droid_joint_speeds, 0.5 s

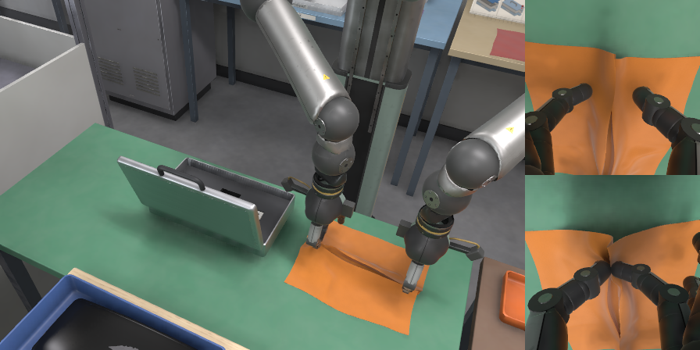R joints 70 -12 -107 44 -67 -5 -30, 536 80 51, 0 0 -100, -100 3 0, 0, tips 0 -10 144, 23 78 145, 0 6 144, -23 78 145. L joints 64 40 -90 76 -68 -15 -58, 540 278 51, 0 0 -100, 100 -3 0, 37, tips 0 28 145, 23 -99 132, 0 -27 147, -23 -98 133. Torso joints 901. Base. Camera 1161 226 799, -68 -30 -67, -43 90 3

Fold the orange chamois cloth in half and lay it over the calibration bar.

[0.00, 0.00, 0.00, 0.00, 0.00, 0.00, 0.00, 1.00, 0.000, 0.000, 0.000, 0.000, 0.000, 0.000, 0.000, 0.000, 0.000, 0.000, 0.000, 0.000, -0.01, -0.01, 0.00, -0.01, 0.02, 0.00, -0.01, 0.70, 0.000, 0.000, 0.000, 0.000, 0.000, 0.000, 0.000, 0.000, 0.000, 0.000, -0.003, -0.004, 0.000, 0.000, 0.000, 0.000]
